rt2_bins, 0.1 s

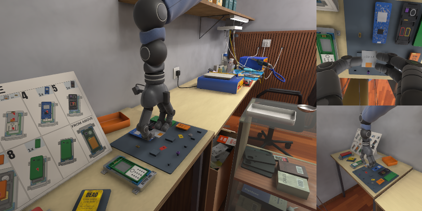R 601 46 844, 1 -2 -100, 22 -97 2, 32, tips 0 -29 159, 15 26 160, -15 26 160. Camera 208 387 1150, 69 -62 -37, -67 -74 -2

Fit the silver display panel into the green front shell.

0 126 145 128 128 128 128 226 128 128 128 128 128 128 128 128 128
